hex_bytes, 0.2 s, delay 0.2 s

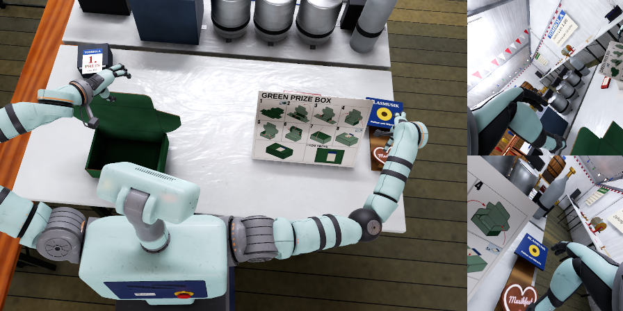R 540 1150 590, -1 100 1, 41 0 91, 81, tips 13 -29 92, 18 107 92, 3 107 93. L -291 899 596, 24 91 35, -51 42 -75, 60, tips 13 -3 105, 18 -76 105, 3 -75 105. Base. Camera 2111, 2 91 40, 100 -2 0

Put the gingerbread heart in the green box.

6D784D9D280D7E098C000800800800800800800800800800800800800800800800406800800800800800800800800800800800800
